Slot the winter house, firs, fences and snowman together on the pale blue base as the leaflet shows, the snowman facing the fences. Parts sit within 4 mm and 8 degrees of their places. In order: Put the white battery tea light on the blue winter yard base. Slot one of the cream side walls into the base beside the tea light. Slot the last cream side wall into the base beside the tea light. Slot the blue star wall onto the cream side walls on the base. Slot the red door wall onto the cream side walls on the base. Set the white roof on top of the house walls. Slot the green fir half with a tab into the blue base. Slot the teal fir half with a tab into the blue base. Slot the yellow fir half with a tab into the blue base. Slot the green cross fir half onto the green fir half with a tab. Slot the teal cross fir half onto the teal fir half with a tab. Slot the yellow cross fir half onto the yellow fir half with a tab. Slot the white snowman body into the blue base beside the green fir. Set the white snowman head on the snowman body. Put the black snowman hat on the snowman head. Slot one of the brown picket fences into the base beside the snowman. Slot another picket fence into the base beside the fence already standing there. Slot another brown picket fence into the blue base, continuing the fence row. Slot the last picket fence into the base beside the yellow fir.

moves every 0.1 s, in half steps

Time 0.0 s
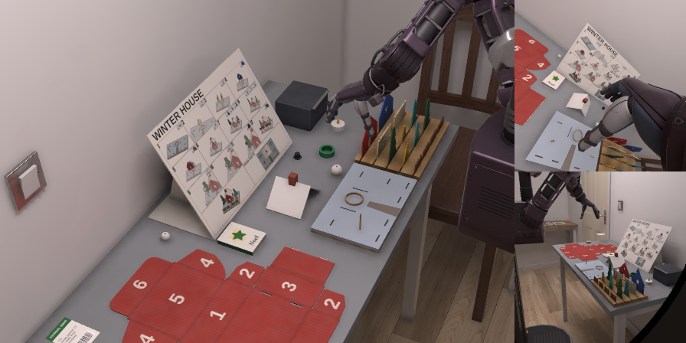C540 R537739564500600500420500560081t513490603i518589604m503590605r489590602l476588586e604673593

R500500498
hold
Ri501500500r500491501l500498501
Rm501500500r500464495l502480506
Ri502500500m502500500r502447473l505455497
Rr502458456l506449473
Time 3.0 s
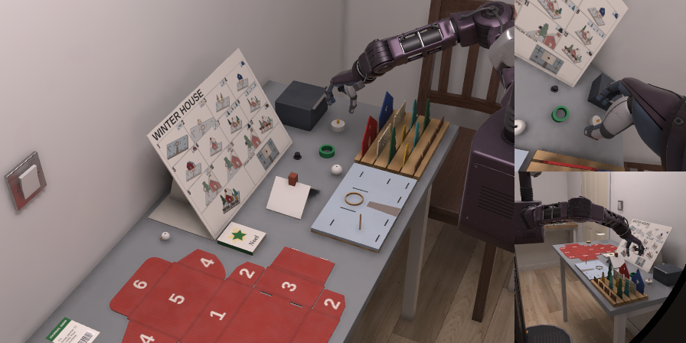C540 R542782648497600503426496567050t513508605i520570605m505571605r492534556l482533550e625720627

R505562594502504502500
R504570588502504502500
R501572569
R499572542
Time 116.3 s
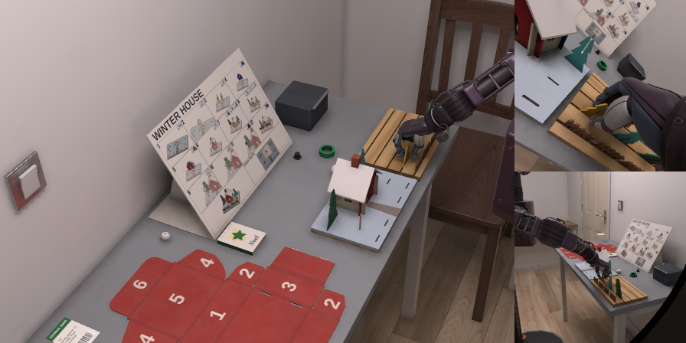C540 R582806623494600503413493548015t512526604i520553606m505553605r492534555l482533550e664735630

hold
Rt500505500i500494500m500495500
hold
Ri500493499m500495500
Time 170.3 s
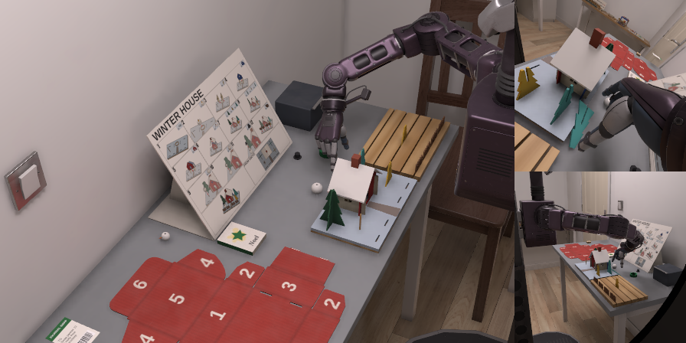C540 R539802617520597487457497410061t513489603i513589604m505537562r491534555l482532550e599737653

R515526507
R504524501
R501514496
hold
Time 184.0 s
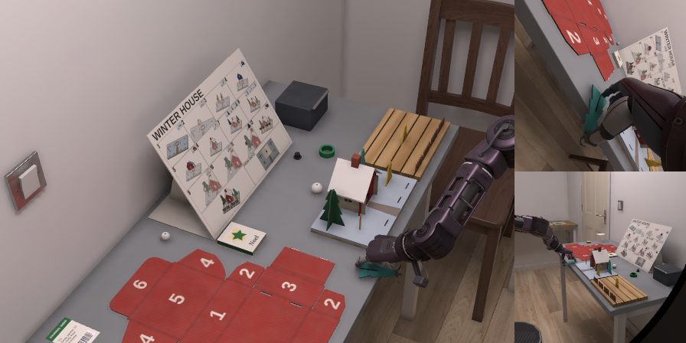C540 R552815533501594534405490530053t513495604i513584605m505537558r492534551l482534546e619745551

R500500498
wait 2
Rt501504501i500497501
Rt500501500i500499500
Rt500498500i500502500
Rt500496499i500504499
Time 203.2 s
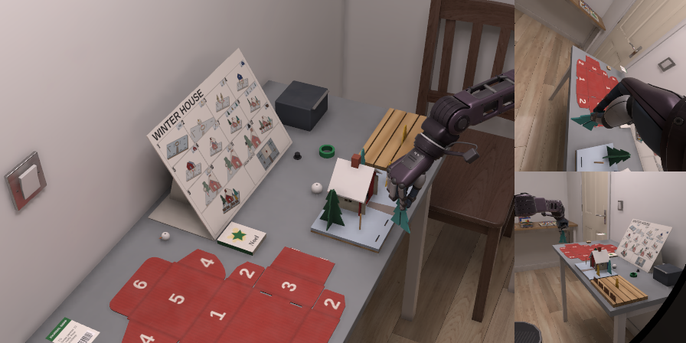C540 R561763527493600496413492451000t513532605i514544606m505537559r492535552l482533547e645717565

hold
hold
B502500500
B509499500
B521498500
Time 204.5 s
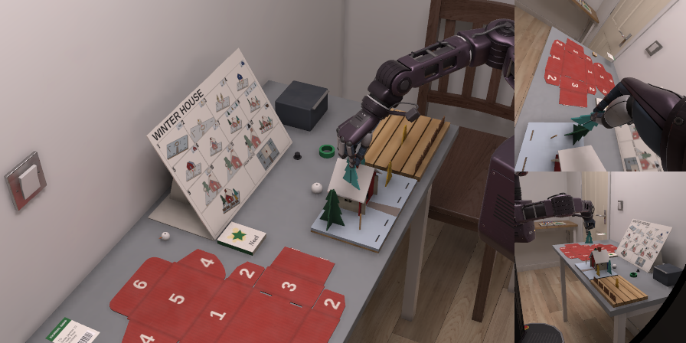C540 R538763565494600496413492451000t513532605i514544606m505537559r492535552l482533547e622716603

B543497501
B533497501
B521498501
hold
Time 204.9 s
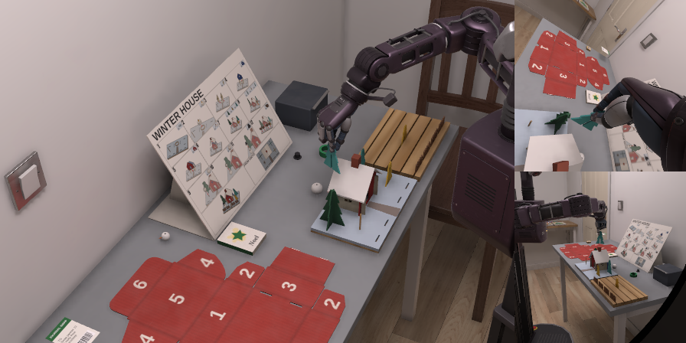C540 R530763578494600496414492450000t513532605i514544606m505537559r492535552l482533547e614716616

hold
hold
hold
hold
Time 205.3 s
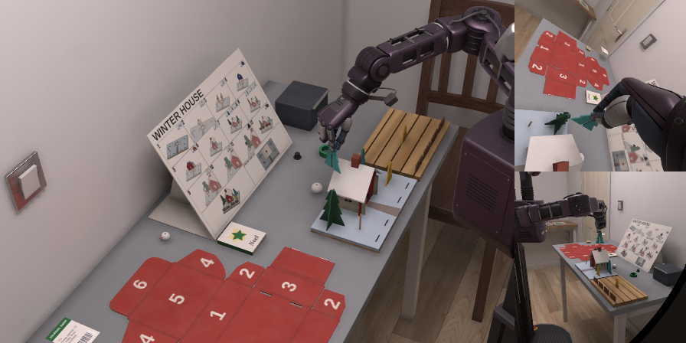C540 R530762577493600496414492450000t513532605i514544606m505537559r492535552l482533547e614716616

hold
hold
hold
R502492500
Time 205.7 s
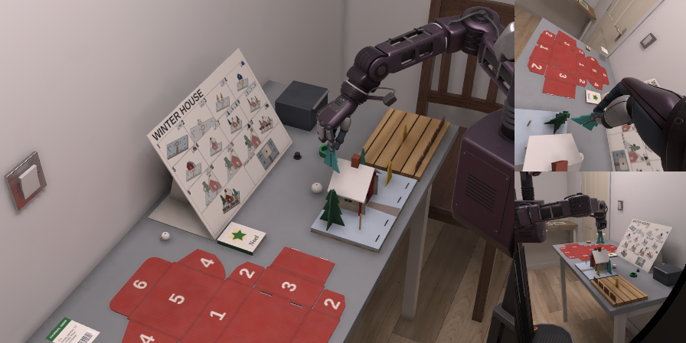C540 R530763577494600496414492450000t513532605i514544606m505537559r492535552l482533547e614717616

R505486507500498500500
R515482519500494500500
R525482532500490500500
R538482553500484500500
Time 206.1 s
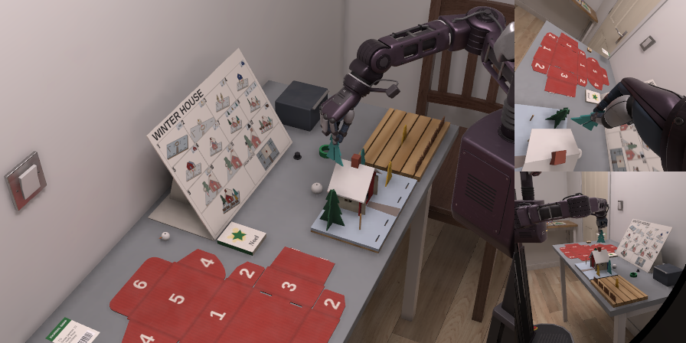C540 R533760582494600496416492447000t513532605i514544606m505536559r492535552l482533547e617717618

R546484566500476502500
R554490578500470502500
R557496582500468502500e547524510
R558508580502470500500
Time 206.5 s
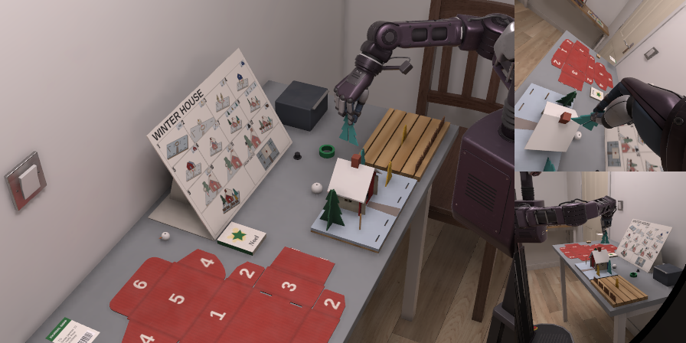C540 R544758597493600494427491432000t513532605i514544606m505536559r492535552l482533547e627723620

R552522576502470500500
R541542559500474500500
R530556541500478500500e510524502
R516562523502486500500e506518501
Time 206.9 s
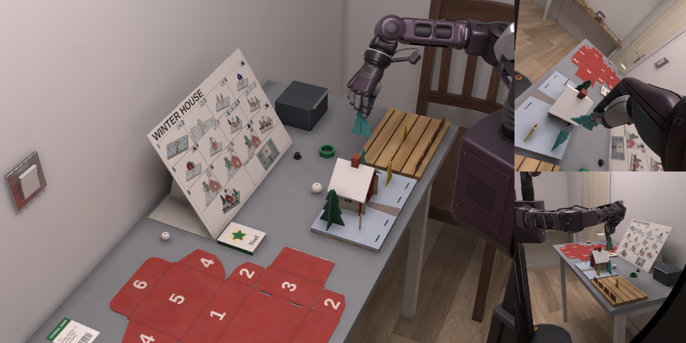C540 R553765610493599492441490420000t513531605i514544606m505536559r492535552l482533547e631729621

R507558509e502518500
R502544500e502518500
R500528498e500514500
R498512498e500506500
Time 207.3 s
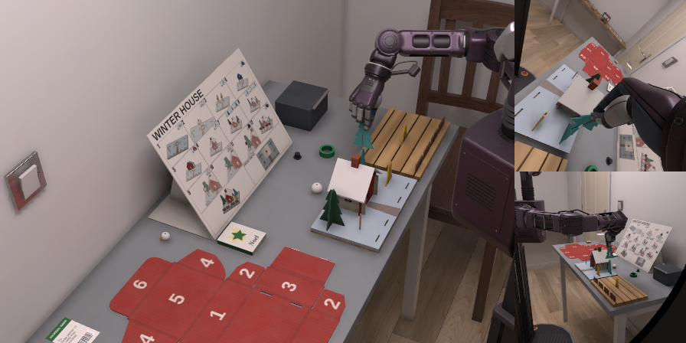C540 R554775612493600493443490418000t513531605i514544606m505536559r492535552l482533547e632733621

R499504496
hold
hold
hold
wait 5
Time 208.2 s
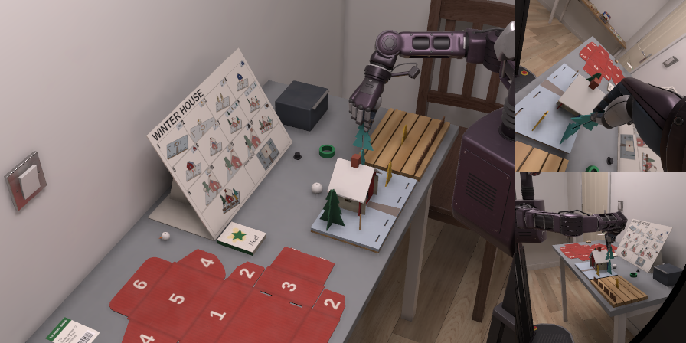C540 R554775611493600493443491419000t513531605i514544606m505536559r492535552l482533547e632733621

R499498496
hold
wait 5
R500502498
R502506500
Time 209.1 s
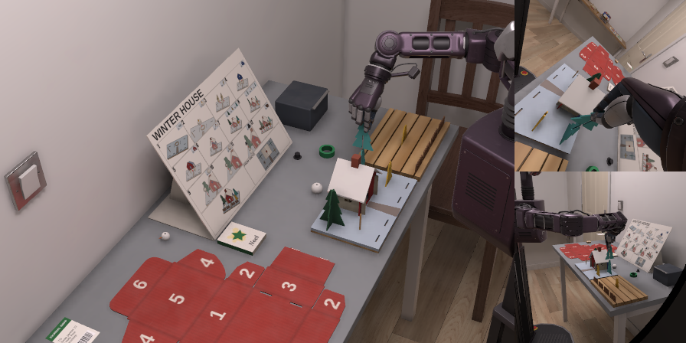C540 R554775611493600493443491419000t513531605i514544606m505536559r492535552l482533547e632733621

R502506500
R500504498
R498504498
R498506498
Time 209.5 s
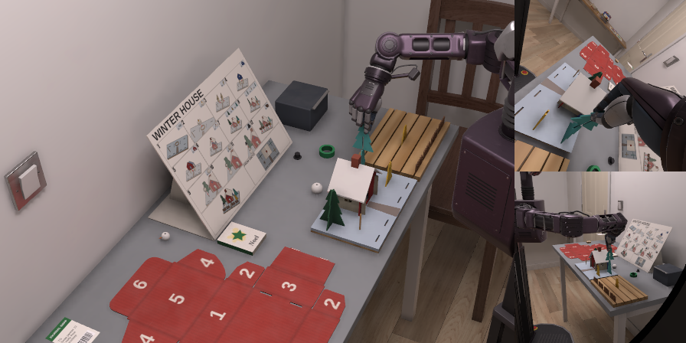C540 R554777612493600493443491419000t513531605i514544606m505536559r492535552l482533547e632734621

R498510498
R501516496
R501524496
R500528498
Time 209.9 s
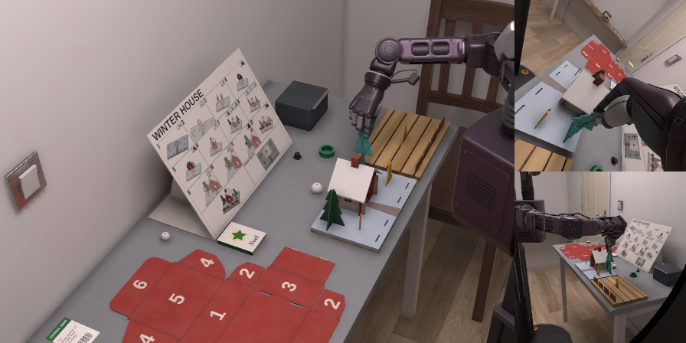C540 R554781612493600493443491419000t513531605i514544606m505536559r492535552l482533547e632735621

R498528498
R498524498
R500518498
R500512498
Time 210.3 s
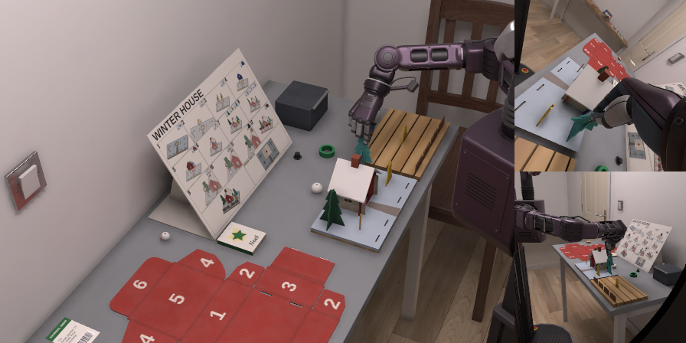C540 R554785612493600493443491419000t513531605i514544606m505536559r492535552l482533547e631738621

R500508498
R499506496
R499504496
R498504498
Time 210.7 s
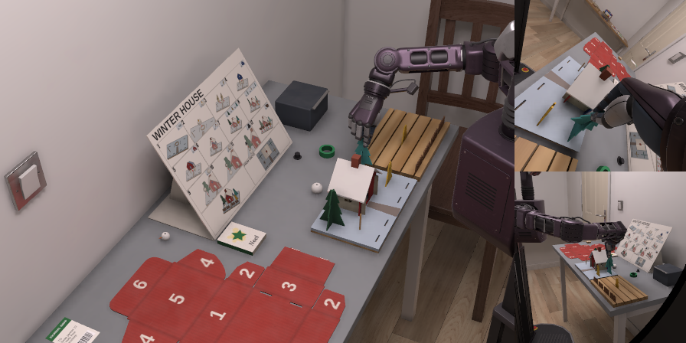C540 R554787612493600493443491419000t513531605i514544606m505536559r492535552l482533547e631739621

R500506498
R500506498
hold
hold
hold
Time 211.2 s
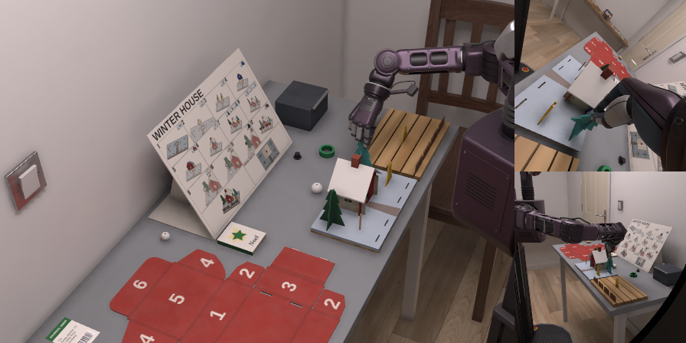C540 R554788612493600493443491419000t513532605i514544606m505536559r492535552l482533547e631740621

R499504496e496496501
R498508498
R500514498
R500518498
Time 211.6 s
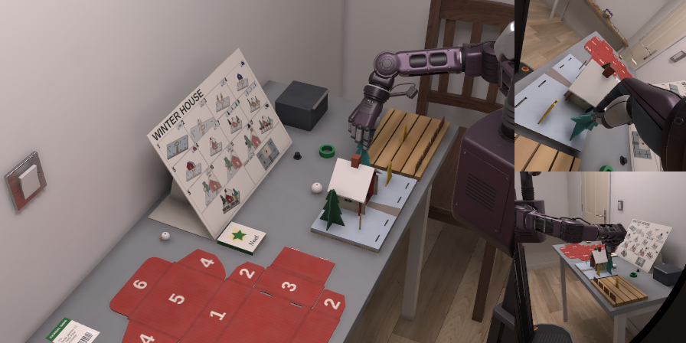C540 R554790612493600493443490419000t513532605i514544606m505536559r492535552l482533547e631740621

R501524496
R499526496
R498524498t501504499i500500499
R500518498
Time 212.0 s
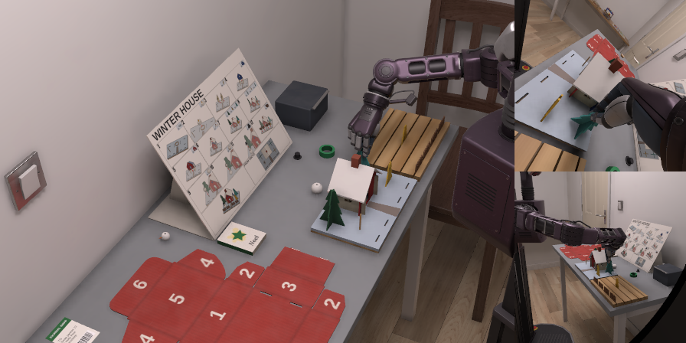C540 R554795612493600493443491419000t513531605i514543605m505536559r492535552l482533547e631743620

R500512498
R500508498
R498504498
hold
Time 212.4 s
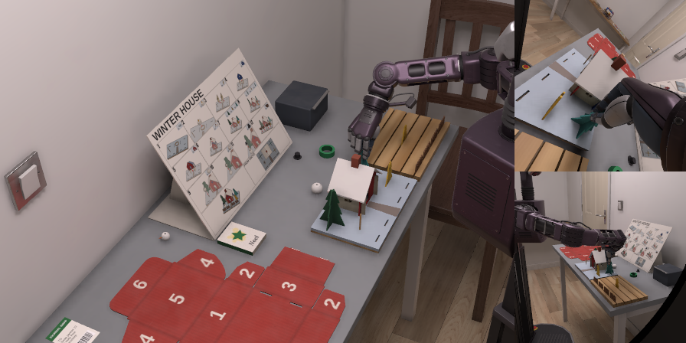C540 R554797612493600493443490419000t513531605i514543605m505536559r492535552l482533547e630744620

hold
hold
Rt500502499
Rt501500500
Rt500498500i500502501
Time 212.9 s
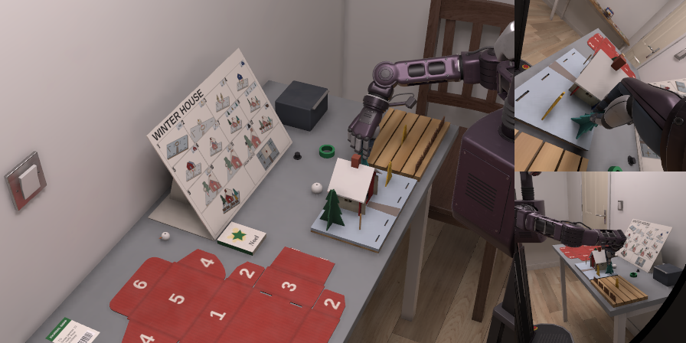C540 R554797612493600493443491419000t513530605i514542605m505536559r492535552l482533547e630744620

Rt500496500i499505501
Rt500493500i498513501m500500501r500500501l500500501
Ri499511500m500500502
Rt500499500i499508500m500500502r500500502l500500501
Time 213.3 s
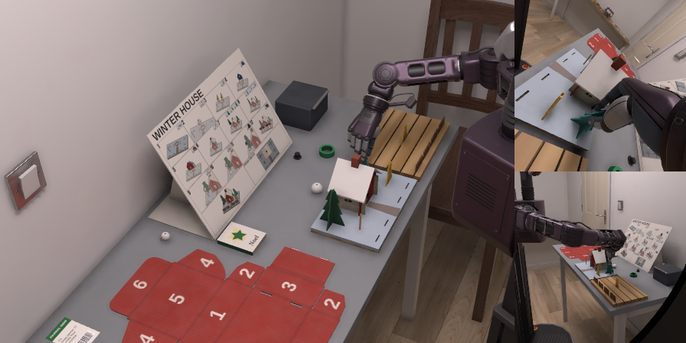C540 R554797612493600493443491419008t513523605i513551607m505536561r492535553l482533548e630744620

Rt500502499i500502498m500500502l500500501
Rl500500501
Rr500499501l500500501
R500496498l500500501
R500490498
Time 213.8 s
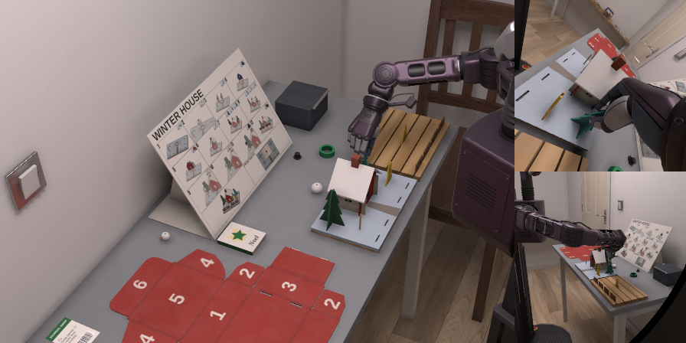C540 R554797612493600493443491419006t513526604i513552605m505537562r492534555l482533549e630744620

R500478498
R500462498500502500500
R502452500500510500500e517468505
R506446503500520500500
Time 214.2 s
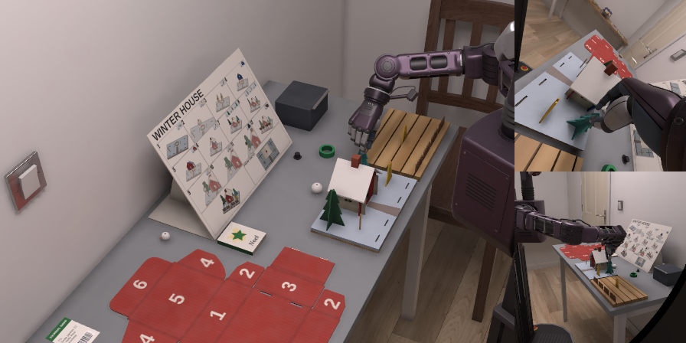C540 R554790612493600493441491420006t513526604i513552605m505537562r492534555l482533550e632740621

R511450508500528500500
R514456512500534500500
R517462519500536498500
R522468524500538498500
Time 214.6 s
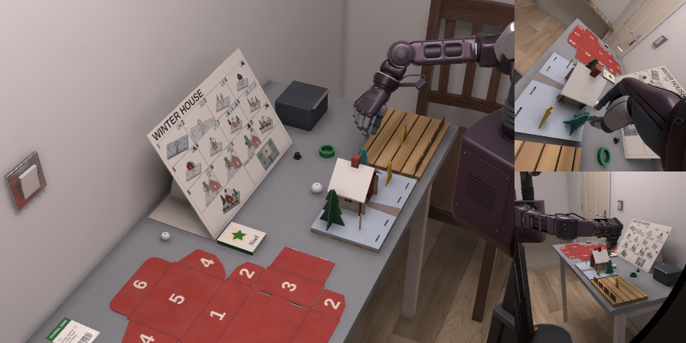C540 R557781615492600495424491435006t513526604i513552605m505537562r492534555l482533550e640734621

R526474527498540500500
R528478529500540500500
R530482529500540500500
R529488531500540498500e546480491
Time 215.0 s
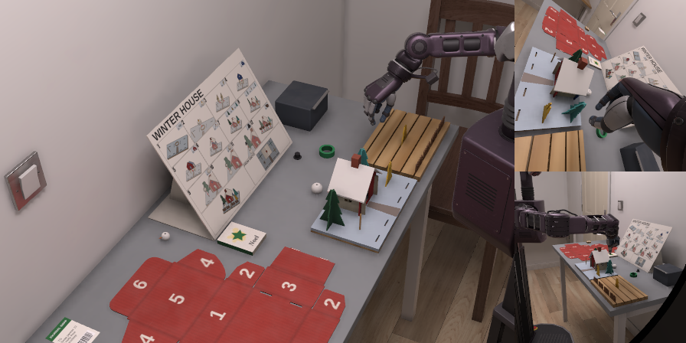C540 R562776621491600497409491459006t513526604i513552605m505537562r492534555l482533550e650731620

R531492531500540498500e542480491
R531494533500540500500e544486489
R531498533500540500500e540488488
R531500533500540500500
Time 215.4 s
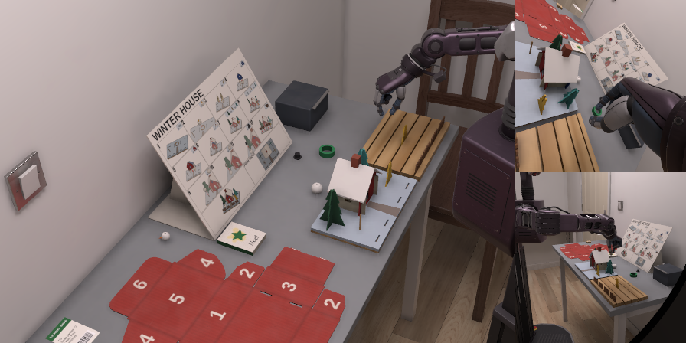C540 R569775629491600499401491486006t513526604i513552605m505537562r492534555l482533550e659727618

R531502531500540498500
R531504531500540498500
R529510531500540500500
R527514533500540500500
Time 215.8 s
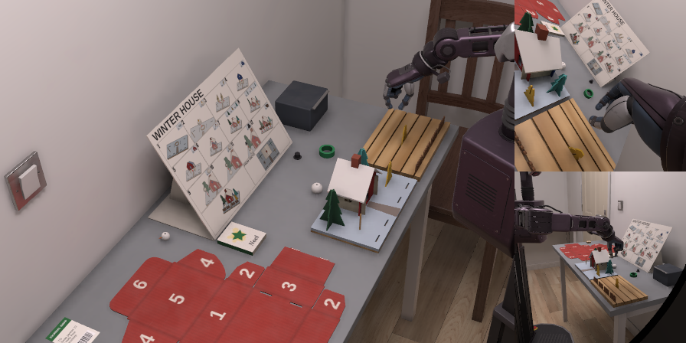C540 R575777635492600501401492514006t513526604i513552605m505537562r492534555l482533550e665727616

R527518531500540500500
R526524529500540500500
R523532522500538500500
R519538519498536500500
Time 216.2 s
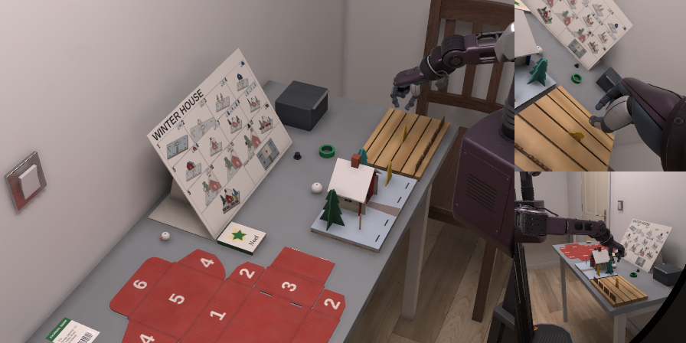C540 R581782642492600503409492541006t513526604i513552605m505537562r492534555l482533550e669728614

R514548514498530500500
R511560510500522498500
R505558505500512498500
R502544500
